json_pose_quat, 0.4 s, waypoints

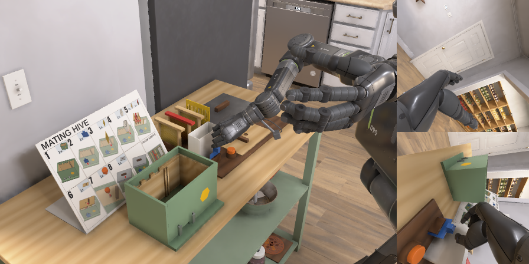R 448 -333 108, 49 -50 -71, 71 70 0, 16, tips 15 25 124, 15 68 125, 6 44 74, -10 40 66, -21 39 60. L 466 349 669, 93 -32 16, -34 -92 16, 96, tips 15 12 123, 21 -106 124, 4 -106 125, -13 -107 122, -28 -104 102. Camera 655 825 889, -10 -84 -53, -99 12 0
{"right": {"position": [0.448, -0.333, 0.108], "rotation": [0.350, 0.356, 0.853, -0.149], "gripper": 0.016, "thumb": [0.015, 0.025, 0.124], "index": [0.015, 0.068, 0.125], "middle": [0.006, 0.044, 0.074], "ring": [-0.010, 0.040, 0.066], "little": [-0.021, 0.039, 0.060]}, "left": {"position": [0.466, 0.349, 0.669], "rotation": [0.186, 0.648, -0.054, 0.737], "gripper": 0.096, "thumb": [0.015, 0.012, 0.123], "index": [0.021, -0.106, 0.124], "middle": [0.004, -0.106, 0.125], "ring": [-0.013, -0.107, 0.122], "little": [-0.028, -0.104, 0.102]}}

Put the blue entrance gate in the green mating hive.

{"right": {"position": [0.446, -0.336, 0.080], "rotation": [0.353, 0.361, 0.850, -0.149], "middle": [0.006, 0.044, 0.075]}, "left": {"rotation": [0.186, 0.648, -0.053, 0.737]}}
